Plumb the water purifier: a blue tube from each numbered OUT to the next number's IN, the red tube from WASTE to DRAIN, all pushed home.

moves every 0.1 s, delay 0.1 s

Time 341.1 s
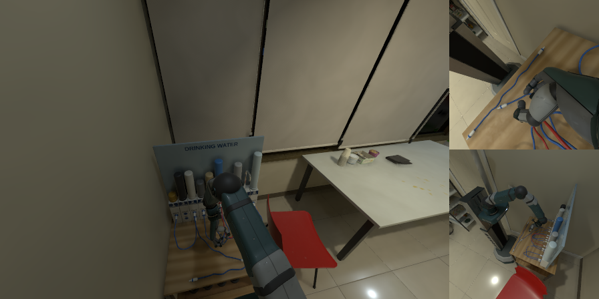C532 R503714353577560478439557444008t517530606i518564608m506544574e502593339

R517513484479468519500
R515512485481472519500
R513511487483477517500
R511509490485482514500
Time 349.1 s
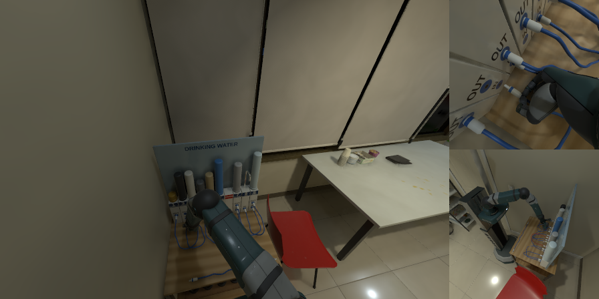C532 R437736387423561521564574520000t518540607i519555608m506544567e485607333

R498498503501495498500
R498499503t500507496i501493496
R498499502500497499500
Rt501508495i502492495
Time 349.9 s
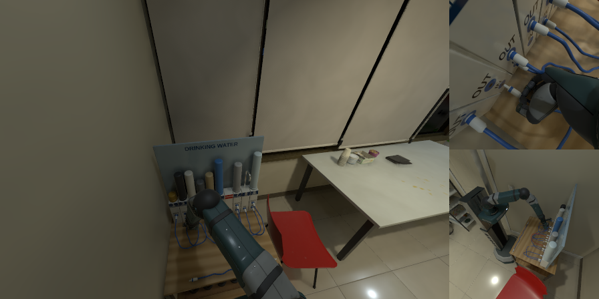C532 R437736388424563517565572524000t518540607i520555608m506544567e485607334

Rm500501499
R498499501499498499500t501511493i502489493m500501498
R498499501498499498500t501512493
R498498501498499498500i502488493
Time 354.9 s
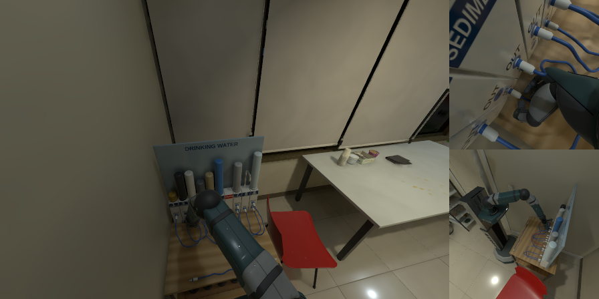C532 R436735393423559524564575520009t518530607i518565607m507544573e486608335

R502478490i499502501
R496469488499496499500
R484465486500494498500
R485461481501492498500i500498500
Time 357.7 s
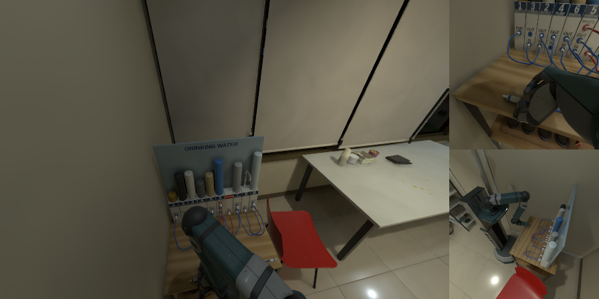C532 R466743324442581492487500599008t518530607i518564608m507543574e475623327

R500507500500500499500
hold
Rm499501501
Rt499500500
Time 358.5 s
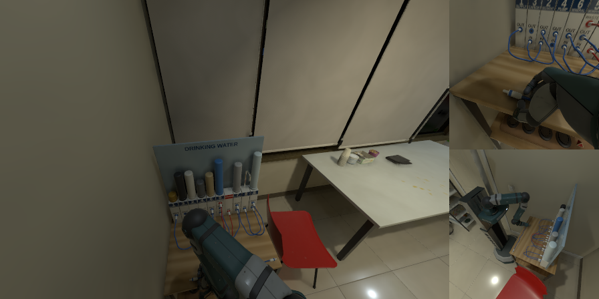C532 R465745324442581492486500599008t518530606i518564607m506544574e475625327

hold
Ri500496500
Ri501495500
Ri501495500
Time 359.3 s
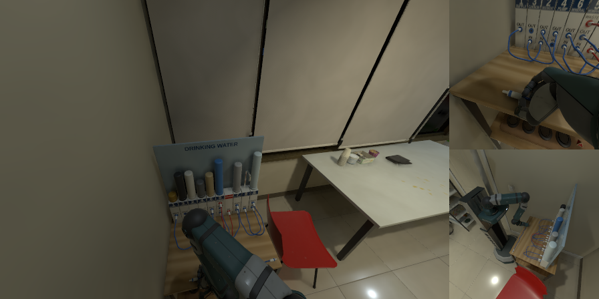C532 R465745324442581492486500599000t518535606i519557608m506544574e475625327

Ri501496500
Ri501496500
Ri500496500
Rt500501500i500499499
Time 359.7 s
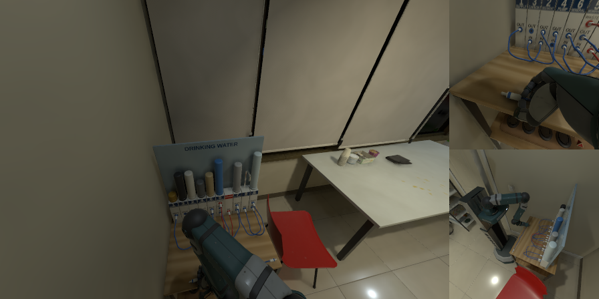C532 R465745324442581492486500599001t518532605i519553608m506544574e475625327

Rt501507498i501494496m500500498
Rt501512496i502489493m501500497
R500502500t501514494i502487491
R500500501t501513494i502487492m500500497
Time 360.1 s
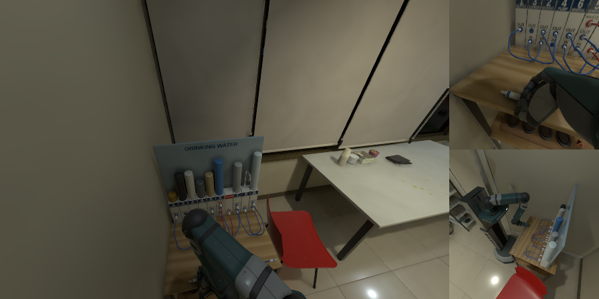C532 R465746324442581492486500599000t518534605i520551607m506544573e475625327

R500495501t501513494m500500497
R500489502499501500500m500500497
R501481505498503501500t501511495i502489493m500500497
R502475512496507503500t500507497i501492495m500500497
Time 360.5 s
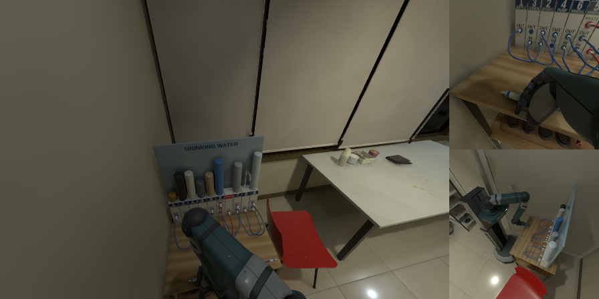C532 R465743324442581492487501599000t518535606i519550608m506544569e475623327

R502473523491514504500i501493495m500500497
R503471534487520506500m500500497
R504467543485524508500i499493495m500500497
R505463548484527509500t499509496i497493495
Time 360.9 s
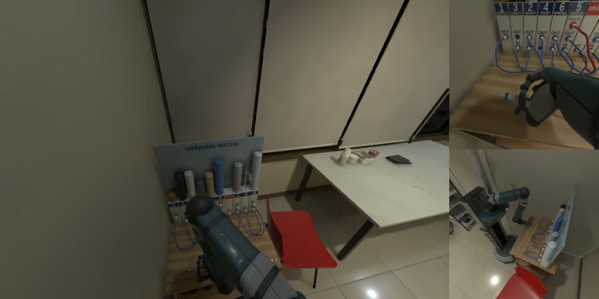C532 R466732333436576494505513599000t519535606i524550608m506544566e481607330

R505462550483527509500t500510495i498491494m500501498
R505462550484527509500t501512494i501489492
R506463550485527509500t501513493i502487491
R506463551485527509500t501514493i503486490
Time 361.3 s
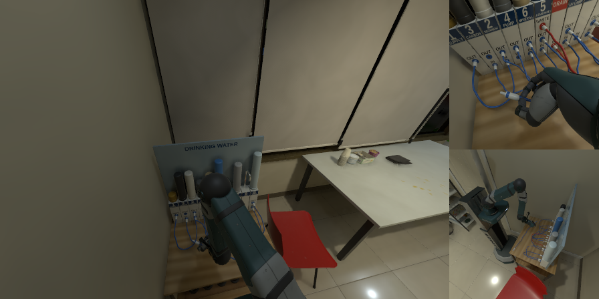C532 R467715354425566504539539584000t518535606i519551608m506545563e494584330

R506464551486526509500t501515492i503486489
R506467552486527509500
R506473555486528509500
R506490550487526508500
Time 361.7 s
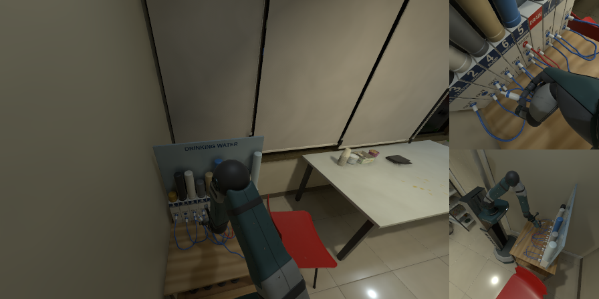C532 R468700377422558522560561552000t518535606i519550608m506545563e505569325

R505522533489520506500
R503549515492515505500
R502561505494511504500
R502561501496508503500
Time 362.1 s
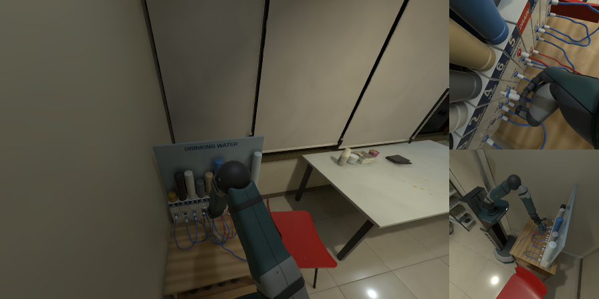C532 R469706392425555537565573521000t518535606i520550608m506545563e505577332

R502555499
R499545499
R494534498500499500500
R489523498500498500500
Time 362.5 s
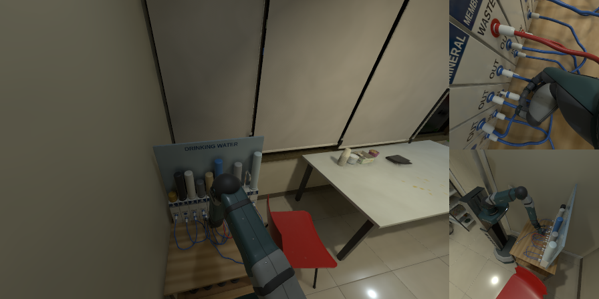C532 R469730393427555540564576514000t518535606i520550608m506545563e501597340

R487513498500498500500
R488506498500498500500
hold
hold
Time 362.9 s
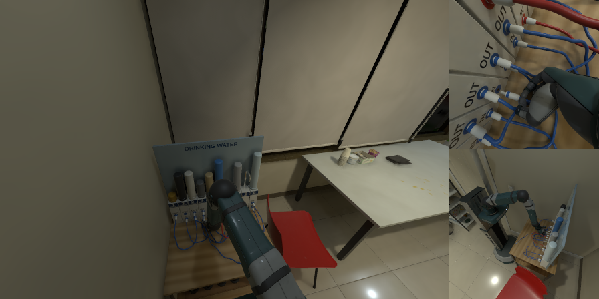C532 R466736393426555539564576515000t518535606i520550608m506545563e498603341

hold
R496502500499500500500
R496502501499501500500
R496502501498502501500
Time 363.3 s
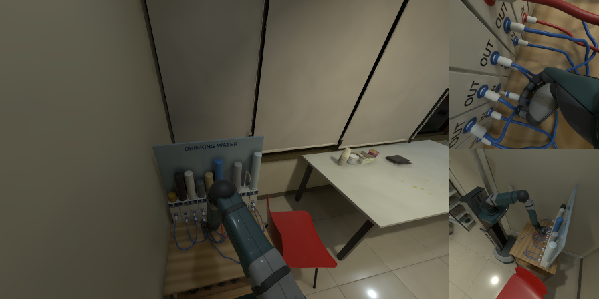C532 R465736393426555538564576514000t518535606i520550608m506545563e498603341

R496502502498503501500
R496502502498503501500
R496502502498503501500
R495502502498502500500
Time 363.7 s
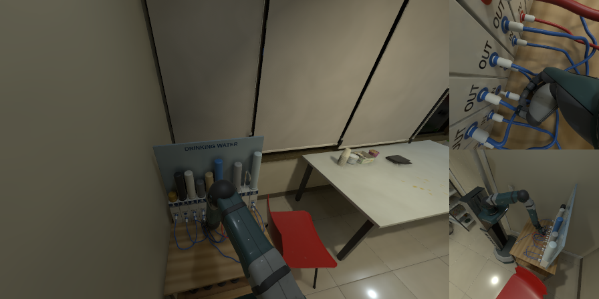C532 R465736394427555540564577510000t518535606i520550608m506545563e498603341

R496501502499501500500
R496501502
hold
hold
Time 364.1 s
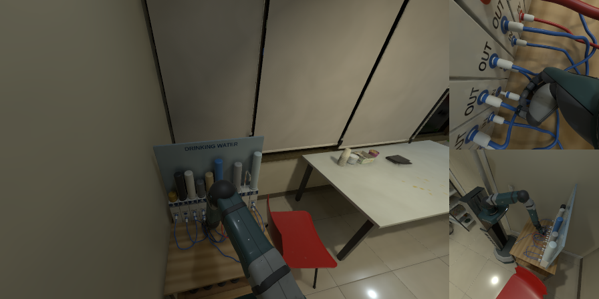C532 R465737394428556541564577508000t518536606i520550608m506545563e498604341

hold
R495500501500501501500
R494501502
R493501504500501501500
R493500505
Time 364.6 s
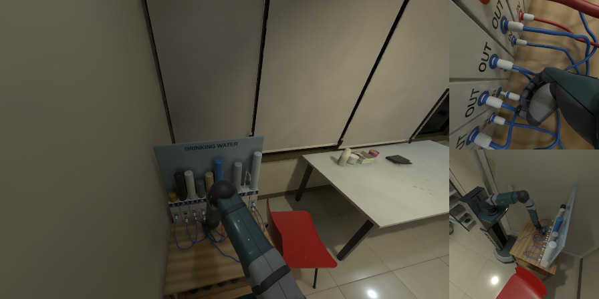C532 R465737395428556541563577507000t518536606i520550608m506545563e498604341

R494499506
R494499507
R493499507i503485489
hold
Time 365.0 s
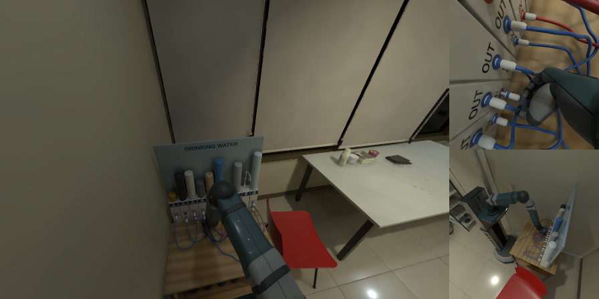C532 R465737396428556542563577506000t518536606i519551608m506545563e498605342

R494498505
hold
hold
R493498508499499499500
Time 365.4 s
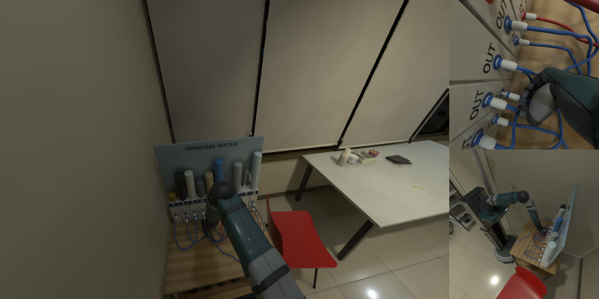C532 R465737397428555542563577506000t518536606i519551608m506545563e498605342

R493497512498500499500
R491496516t502515492
R490496518
R489495521
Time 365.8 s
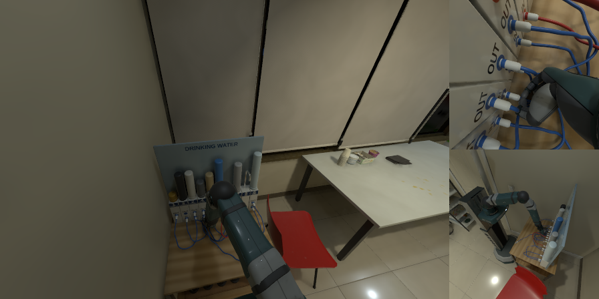C532 R464737399429557541564577504000t517536606i519551608m506545563e498605343

R489494523
R489495521
R490495518
R493497510
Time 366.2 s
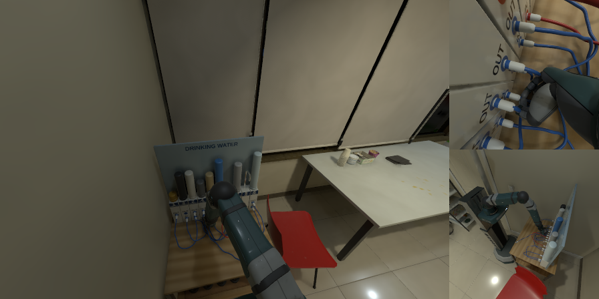C532 R464737401429557541564577503000t517536606i519551608m506545563e498606343

R496499502
R496500500
R495499501499498499500
R495499501
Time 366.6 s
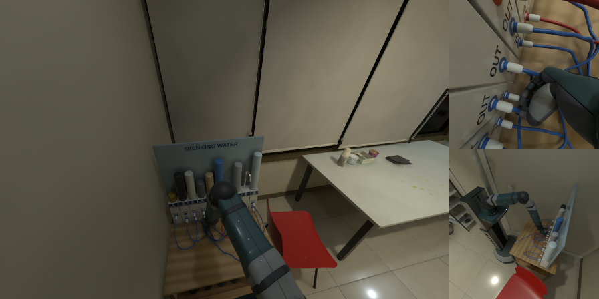C532 R465737399429556542564577504000t517536607i519550608m506545563e498605342

R494499501
R500501501500500500500
hold
R499500501
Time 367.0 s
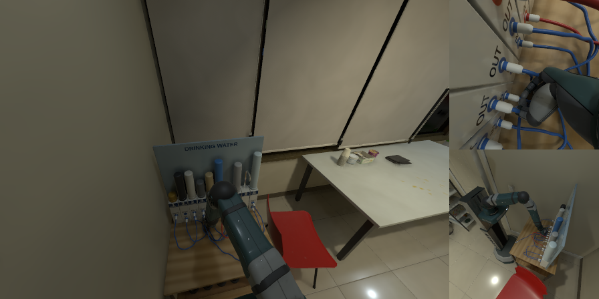C532 R465738399429556542564577504000t517535607i519550609m506545563e498606342

Rt502516491
hold
Rt502515491
R495499501t501510494i502494493m500499503
R494498501500498500500t501500498i500506497m500499507
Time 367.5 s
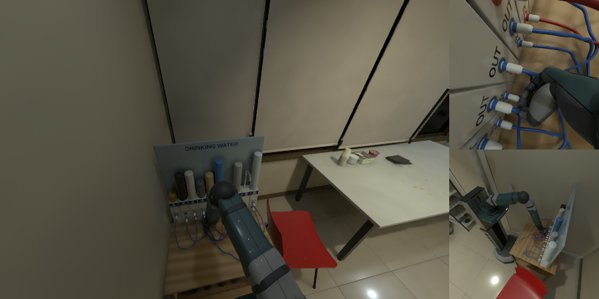C532 R465737399429557542564577504000t517535607i519550609m506545563e499606342

R494498501t500495500i498513499m500498509
Rt500494501i498513500m500500508
Rt501494500i499512501
R495499501t502496500i499509500m500500502
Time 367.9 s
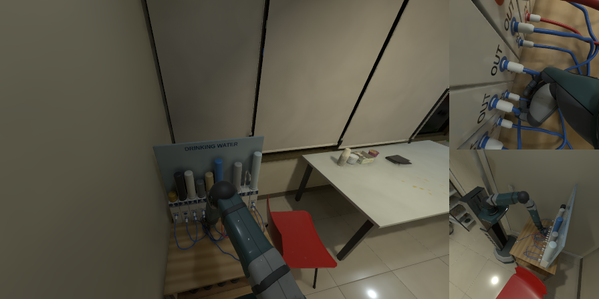C532 R465737399429557541564577505005t515532606i518561607m507543572e498605342

Rt503497500m500500502
hold
Rt504498501i499503501
R495499500
R497496498t505499501
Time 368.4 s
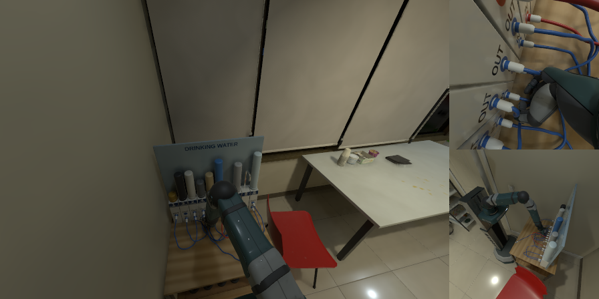C532 R465737399429557541564577505010t516529606i517566607m507543574e498605342

R499490495t505499501i500501500
R501481492500500500500
R501471490t505500501i500499500
R499461486500499500500i500498501
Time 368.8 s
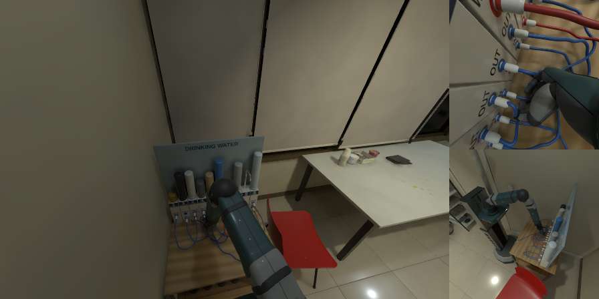C532 R466732396429557541564577505011t516529607i517567608m507543574e499601340

R496453483500496499500i500497501
R496444484499490496500t500501500
R499440485498482491500t497501499
R505447487497472486500i500499499
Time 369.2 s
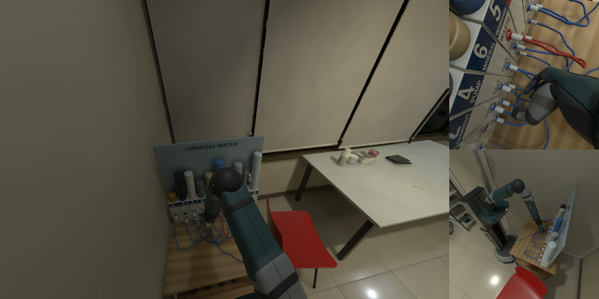C532 R466712390428560534566574510009t520530607i517565609m507543574e501583334

R510460488496463483500
R514474486494459483500
R517485483493458484500
R519492482492458487500
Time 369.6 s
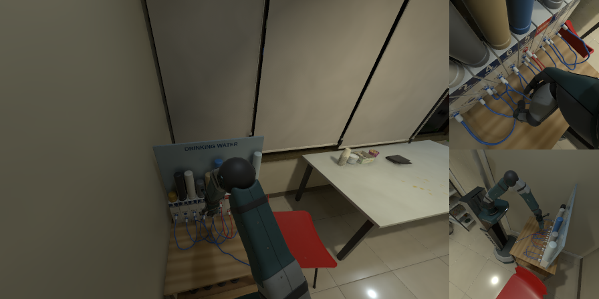C532 R471698382437577492568560543008t518530606i518564608m507543574e507569326

R520495482491458489500
R520497482490457491500
R520497483489457493500
R520497483488457495500
